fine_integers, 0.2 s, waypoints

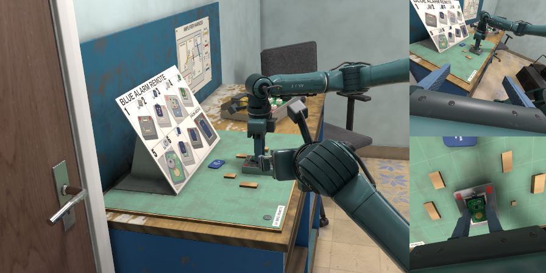R 507 -352 57, 0 0 -100, -21 -98 0, 31. L 446 111 249, 12 -93 -34, -99 -13 2, 110. Base. Camera 516 854 578, 12 -93 -35, -99 -10 -6
50672,-35230,5718,31215,-3332,-54,3097,44643,11121,24905,15796,-13694,10889,11000,0,0,0

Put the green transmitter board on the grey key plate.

50695,-35223,5686,31213,-3338,-56,2843,44642,11123,24906,15795,-13694,10890,11000,-14,11,-2
